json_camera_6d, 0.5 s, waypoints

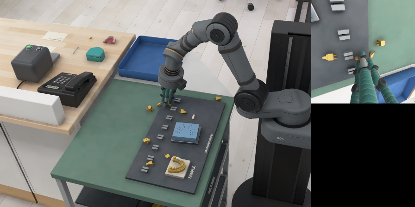R 46 -8 1835, -9 62 78, -95 19 -26, 20. Base. Camera 1255, -9 -74 -66
{"arm": {"position": [0.046, -0.008, 1.835], "rotation": [0.306, 0.760, -0.573, -0.948, 0.186, -0.259], "gripper": 0.020}, "base": [0.000, 0.000, 0.000]}

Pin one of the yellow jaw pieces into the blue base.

{"arm": {"position": [0.051, -0.012, 1.847], "rotation": [0.583, 0.650, -0.488, -0.802, 0.363, -0.475], "gripper": 0.016}, "base": [0.000, 0.000, 0.000]}
